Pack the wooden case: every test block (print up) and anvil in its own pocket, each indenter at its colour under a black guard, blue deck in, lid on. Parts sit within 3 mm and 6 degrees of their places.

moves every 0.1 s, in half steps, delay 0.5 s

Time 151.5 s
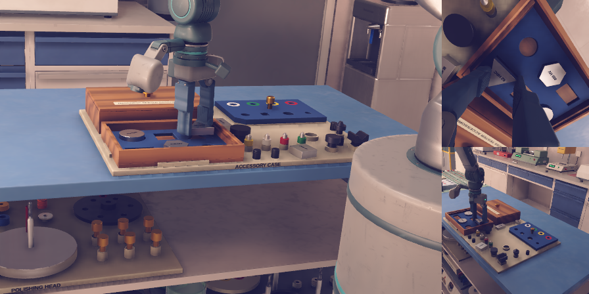C520 R491606568500600500435500424045e538469527

hold
R502498499
R502500499
R502506499
R502510499
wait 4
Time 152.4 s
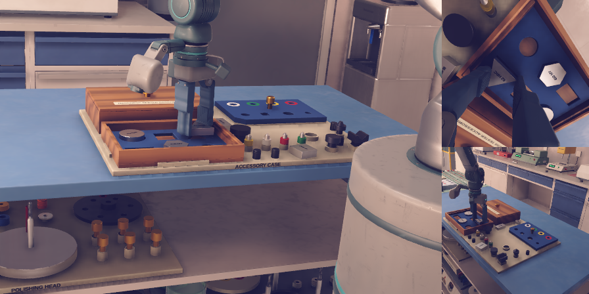C520 R490606568500600500435500424045e538470527

R503496497500500500510
R503496497500500500508
hold
hold
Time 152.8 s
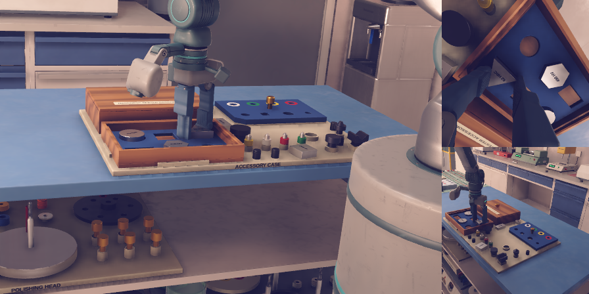C520 R490608569500600500435500424045e537471528

R502496499
R500490497
R500480494
R510466494500502500500
R525456492500504500500
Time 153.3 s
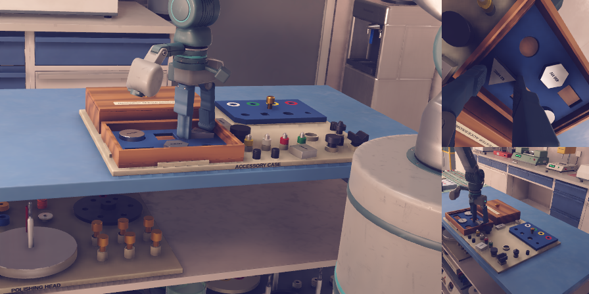C520 R490607568500600500435500424054e537470528

R550456494500508500500
R573466492500510500500
R594478491500514500500
R605486486500516500500
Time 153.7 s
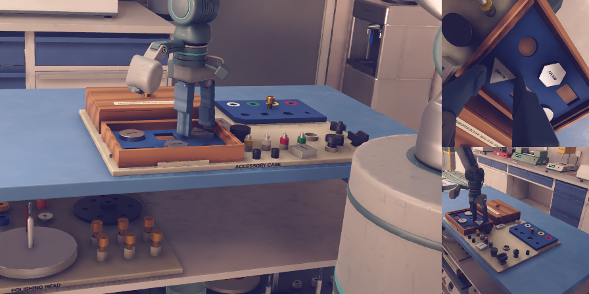C520 R490605568500600500435500424054e538470527

R612492485499518499500
R611496487499518499500
R611500487499516499500
R610504488501516498500
